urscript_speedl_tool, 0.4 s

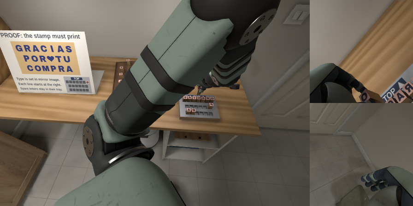R 472 378 -178, 0 100 0, 98 0 20, 81, tips 13 -10 103, 18 89 104, 3 90 105, -11 90 102. L 202 474 415, 0 100 1, 1 1 -100, 4, tips 13 -28 104, 13 -52 105, 5 -37 53, -8 -36 47. Base. Head 58 54. Camera 581, 0 81 58, 100 0 0

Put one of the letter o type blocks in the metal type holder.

speedl(in_tool([0.000, 0.000, 0.000, 0.00, 0.00, 0.00]), a=5) # right
rq_move(0) # right
set_thumb([0.000, 0.000, 0.000]) # right
set_index([0.000, 0.000, 0.000]) # right
set_middle([0.000, 0.000, 0.000]) # right
set_ring([0.000, 0.000, 0.000]) # right
speedl(in_tool([0.077, 0.097, 0.028, -0.01, -0.02, 0.13]), a=5) # left
rq_move(255) # left
set_thumb([0.000, 0.000, 0.000]) # left
set_index([0.000, 0.000, 0.000]) # left
set_middle([0.000, 0.000, 0.000]) # left
set_ring([0.000, 0.000, 0.000]) # left
set_base([0.000, 0.000, 0.000])
set_head([0.00, 0.00])
